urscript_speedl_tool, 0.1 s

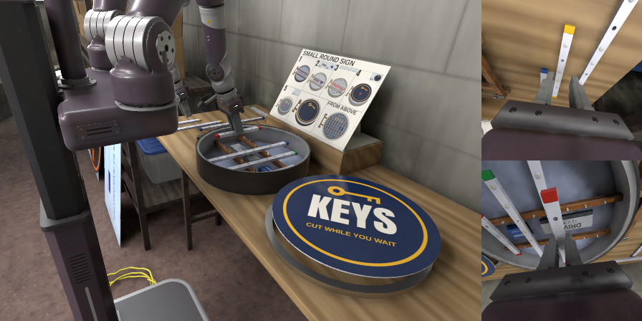R -4 401 1002, 27 95 15, -50 1 87, 17. L -233 453 1319, 27 95 17, -52 0 86, 32. Base. Camera 530, 1 46 89, 100 -2 0

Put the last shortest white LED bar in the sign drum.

speedl(in_tool([0.035, 0.245, 0.015, 0.00, 0.00, 0.00]), a=5) # right
rq_move(255) # right
speedl(in_tool([0.000, 0.000, 0.000, 0.00, 0.00, 0.00]), a=5) # left
rq_move(169) # left
set_base([0.000, 0.000, 0.00])
